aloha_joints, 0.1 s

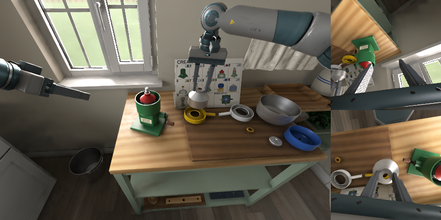R joints 111 39 -98 95 -73 94 -104, 620 -221 257, -1 0 -100, 34 94 0, 39. L joints 121 70 -102 132 84 -58 37, 568 254 306, 60 -37 -71, 52 85 0, 80. Torso joints 697. Base. Camera 139 -9 579, 74 -9 -67, -12 -99 0
[2.114, 1.215, -1.783, 2.310, 1.461, -1.010, 0.654, 0.62, 1.933, 0.675, -1.702, 1.658, -1.277, 1.645, -1.819, 0.30, 0.697, 0.000, 0.000, 0.000]

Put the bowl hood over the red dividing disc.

[2.114, 1.216, -1.783, 2.310, 1.462, -1.009, 0.653, 0.62, 1.972, 0.524, -1.663, 1.521, -1.226, 1.695, -1.792, 0.22, 0.697, 0.000, 0.000, 0.000]
